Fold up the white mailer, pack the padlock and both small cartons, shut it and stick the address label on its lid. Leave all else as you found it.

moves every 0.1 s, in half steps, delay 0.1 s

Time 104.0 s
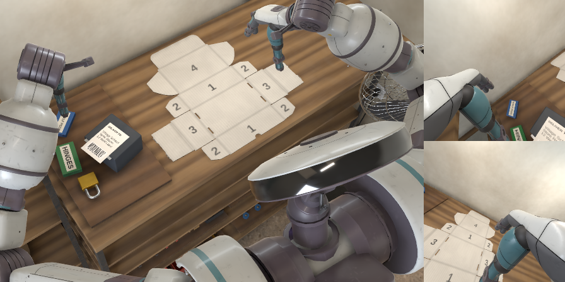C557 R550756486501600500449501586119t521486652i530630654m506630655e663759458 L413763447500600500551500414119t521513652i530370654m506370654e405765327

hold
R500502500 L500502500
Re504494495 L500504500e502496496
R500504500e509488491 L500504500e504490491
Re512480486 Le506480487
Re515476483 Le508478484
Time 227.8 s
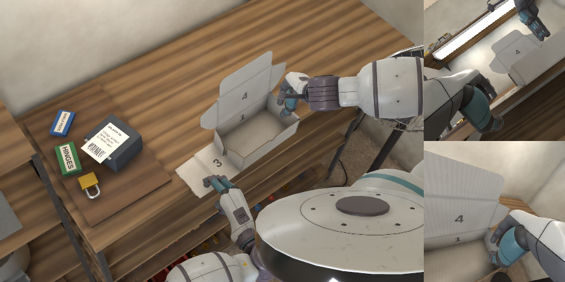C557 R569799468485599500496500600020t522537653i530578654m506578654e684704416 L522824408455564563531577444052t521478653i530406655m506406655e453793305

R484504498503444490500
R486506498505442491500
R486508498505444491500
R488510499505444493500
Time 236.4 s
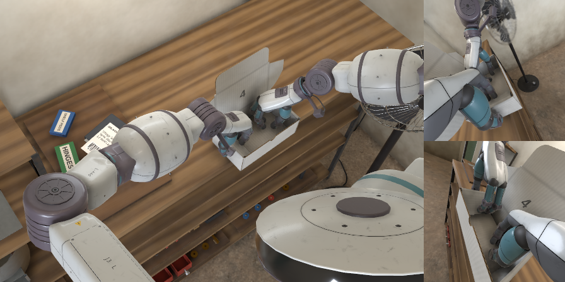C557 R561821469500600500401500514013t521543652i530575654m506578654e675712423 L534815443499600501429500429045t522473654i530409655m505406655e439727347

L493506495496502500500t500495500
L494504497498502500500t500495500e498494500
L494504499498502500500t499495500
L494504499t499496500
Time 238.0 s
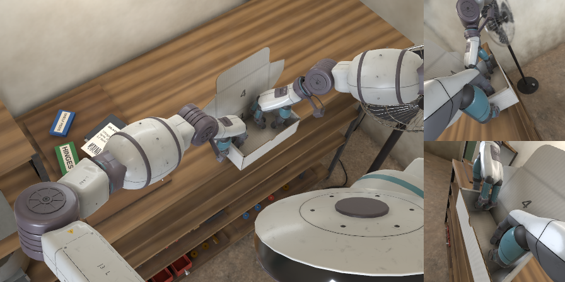C557 R561821469500600500401500514014t521542652i529575654m506578654e675712423 L530817441502600503427504432016t522452652i530417653m506414653e436729343

Lt505468485m501506498
Li500517495
Lt504472487m500504499
Li500516495m500504499
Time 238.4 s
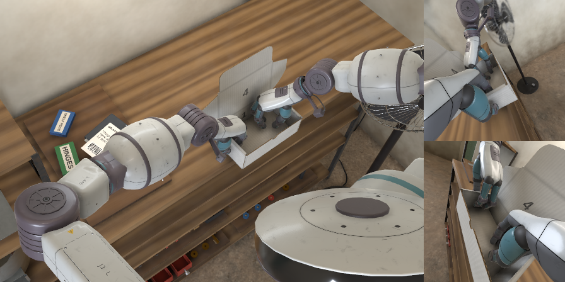C557 R561821469500600500401500514016t521540653i529575654m506578654e675712423 L531817441503600503427504432004t522445650i529422652m506419652e436729343

Li500517495m500505499
Lt504473487i500518494m500506498
hold
hold
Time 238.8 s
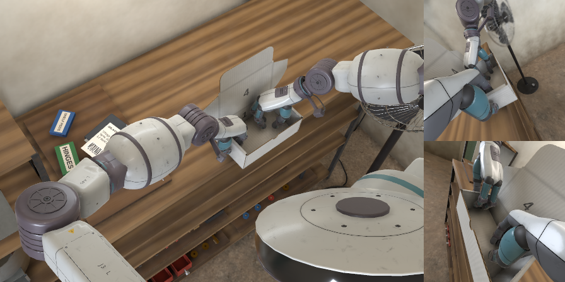C557 R562821469500600500401500514016t521540653i529575654m506578654e675712423 L531817441502600503427504432004t522444650i529421653m506419652e436729344

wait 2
L502498502502500496500
L500498502507500493500
L498500500509500489500
L498498500514500486500
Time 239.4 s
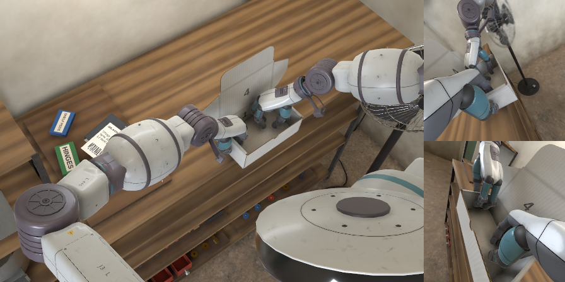C557 R562821469500600500401500514016t521540653i529575654m506577654e675712423 L531817442505600505427507432004t522444650i529421653m506419652e435730342

L496500500516500482500i500519494m500507498
L498500498514500484500
L500500500509500491500
Lt503474487i500521492m500509496
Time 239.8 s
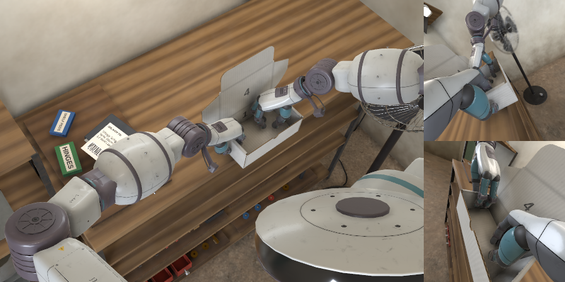C557 R561821469500600500401500514016t521540653i529575654m506577654e675712423 L531817441515598514429521433004t522443650i530421654m506418653e431737335

hold
hold
Lt502479491i499516495m501507497
Lt501486494i499512496m501505498
L502498502498500504500t501489496i500509497m500503498
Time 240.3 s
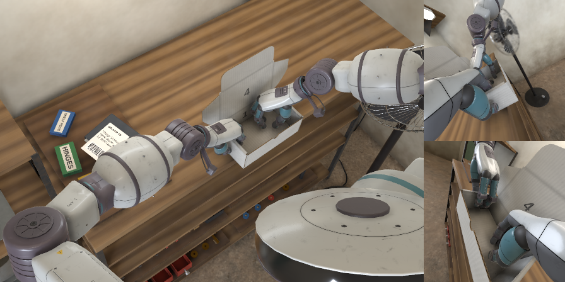C557 R561821469500600500401500514016t521540653i529575654m506577654e675712423 L531817441516597515429522433004t522444650i530421654m506418653e431738335

L502500504493500507500t501492497i500508498m500502499
L503500506486500514500t501494498i500507498e518464534
L505504507479500520500t500495498i500505498m500502499
Rt501499500 L507504507475500527500t500495499i500505499m500501500
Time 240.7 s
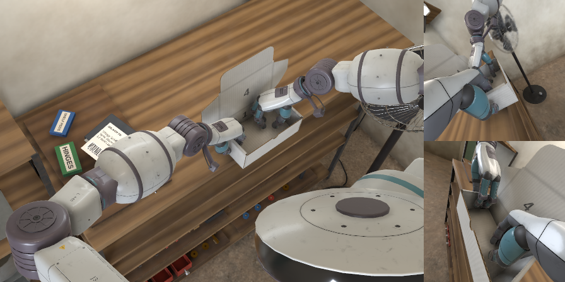C557 R561821469500600500401500514016t521540653i529575654m506577654e675712423 L531817442513598512428518432005t521445651i530421654m506418653e433735338

L507508505472500531500i500504499
L505510505472500531500t500495498i500503499e558450568
L505514505475500527500t501494498e557460559
L502512504484500518500
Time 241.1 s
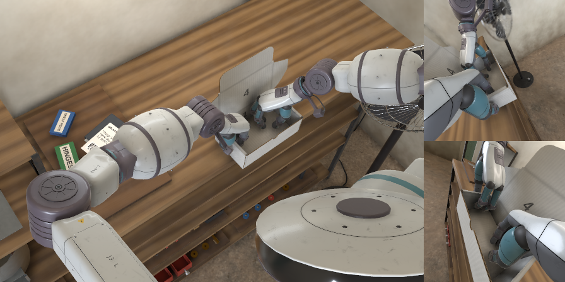C557 R561821469500600500401500514017t520540653i529575654m506578654e675712423 L531817442492599493428490432006t521446652i530421653m506418653e442724350

Lt502494499i500503500
Lm500499500
Lt501494498
R502506498 Lt501493498i500504499m500501500
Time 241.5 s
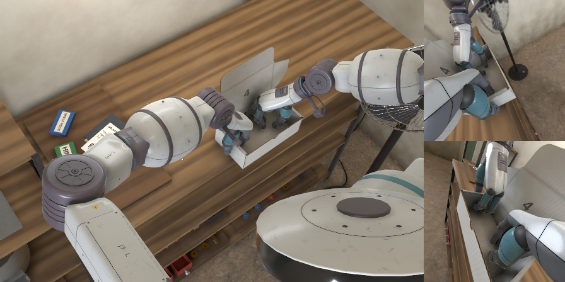C557 R562821469500600500401500514016t520540652i529576654m506577654e675712423 L532818442485598486429480433007t521447653i530421654m506418653e447721355

R502484498 Li500505499
R502456498 L498506500i500504499
R502422498t500498500i500502500m500501500
R505408493500504500500 L496504498
